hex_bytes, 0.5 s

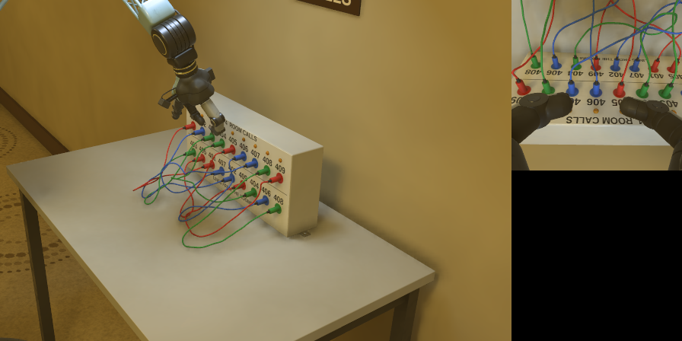R -108 608 1532, 28 93 24, -59 -3 81, 50, tips 0 -38 159, 30 123 159, 0 35 161, -30 125 157. Base. Camera 888, 1 43 90, 100 -3 0

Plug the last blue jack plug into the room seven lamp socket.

939AB561284868A7D4AC2800800800800800800800800800800800800800800800
